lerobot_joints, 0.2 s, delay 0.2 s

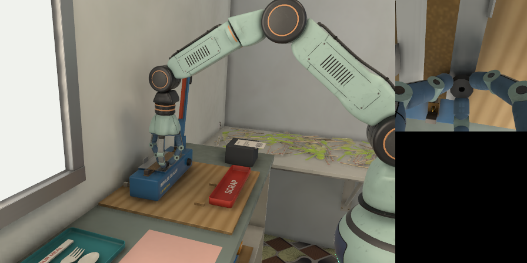R joints 0 34 80 -1 57 -161, 567 1 106, 1 -1 -100, -95 32 -2, 21, tips 0 -19 146, 18 9 146, -15 9 147. Torso joints 264. Base. Camera 171 836 456, 32 -91 -27, -94 -34 3
{"j1.pos": -0.4, "j2.pos": 33.8, "j3.pos": 80.0, "j4.pos": -0.8, "j5.pos": 57.0, "j6.pos": -160.7, "grip.pos": 15, "thumb_x.pos": 0.0, "thumb_y.pos": -18.5, "thumb_z.pos": 146.4, "index_x.pos": 17.7, "index_y.pos": 8.6, "index_z.pos": 146.4, "middle_x.pos": -15.0, "middle_y.pos": 9.3, "middle_z.pos": 146.6, "t1.pos": 263.8, "forward.pos": 0.0, "left.pos": 0.0, "turn_left.pos": 0.0}

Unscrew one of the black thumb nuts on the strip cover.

{"j1.pos": -0.3, "j2.pos": 33.7, "j3.pos": 80.1, "j4.pos": -0.7, "j5.pos": 56.9, "j6.pos": -110.8, "grip.pos": 19, "thumb_x.pos": 0.0, "thumb_y.pos": -21.6, "thumb_z.pos": 146.4, "index_x.pos": 19.3, "index_y.pos": 10.5, "index_z.pos": 146.1, "middle_x.pos": -17.7, "middle_y.pos": 10.1, "middle_z.pos": 146.3, "t1.pos": 263.8, "forward.pos": 0.0, "left.pos": 0.2, "turn_left.pos": 0.0}
